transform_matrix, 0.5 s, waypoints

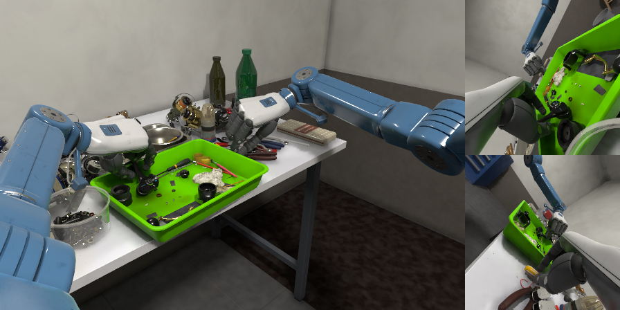R 889 -452 37, 38 31 -87, 8 93 36, 0, tips 21 52 177, 23 80 178, 9 61 106, -14 57 94, -30 56 85. L 958 -166 53, 39 -37 -84, 19 93 -32, 9, tips 21 -45 177, 22 -87 178, 9 -62 106, -14 -57 94, -31 -56 85. Camera 205 203 492, 66 -61 -44, -68 -74 0
right matrix: -0.922 0.077 0.380 0.889 0.205 0.929 0.308 -0.452 -0.329 0.361 -0.872 0.037; gripper: 0.000; thumb: 0.021 0.052 0.177; index: 0.023 0.080 0.178; middle: 0.009 0.061 0.106; ring: -0.014 0.057 0.094; little: -0.030 0.056 0.085
left matrix: -0.901 0.194 0.389 0.958 0.040 0.928 -0.371 -0.166 -0.433 -0.319 -0.843 0.053; gripper: 0.009; thumb: 0.021 -0.045 0.177; index: 0.022 -0.087 0.178; middle: 0.009 -0.062 0.106; ring: -0.014 -0.057 0.094; little: -0.031 -0.056 0.085

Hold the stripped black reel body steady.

right matrix: -0.922 0.077 0.380 0.883 0.205 0.929 0.308 -0.452 -0.330 0.362 -0.872 0.033; index: 0.022 0.081 0.178; ring: -0.013 0.057 0.094; little: -0.030 0.056 0.084
left matrix: -0.900 0.194 0.390 0.958 0.039 0.928 -0.371 -0.167 -0.433 -0.318 -0.843 0.053; gripper: 0.000; thumb: 0.021 -0.053 0.177; index: 0.022 -0.080 0.178; middle: 0.008 -0.062 0.106; little: -0.030 -0.056 0.085
